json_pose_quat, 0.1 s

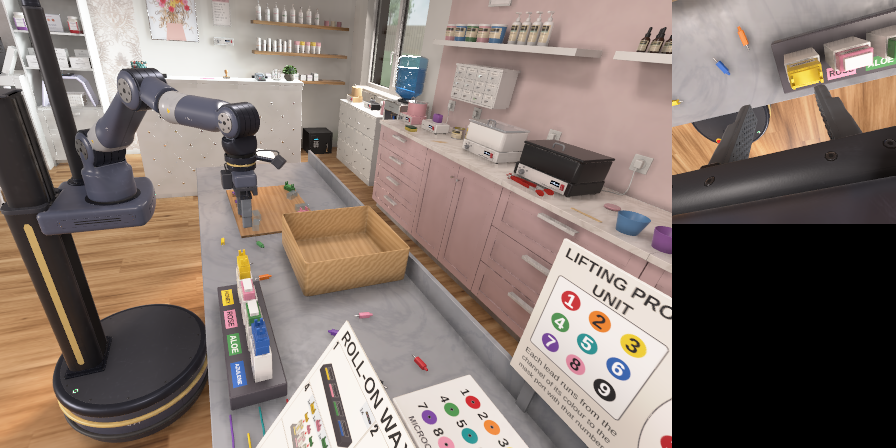R 434 -519 251, 0 -1 -100, 3 -100 1, 60. Base. Camera 349 -1290 645, 34 81 -47, 93 -35 7
{"arm": {"position": [0.434, -0.519, 0.251], "rotation": [0.004, 1.000, 0.017, 0.000], "gripper": 0.060}, "base": [0.000, 0.000, 0.000]}

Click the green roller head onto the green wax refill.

{"arm": {"position": [0.456, -0.467, 0.278], "rotation": [0.001, 1.000, 0.031, -0.002], "gripper": 0.062}}
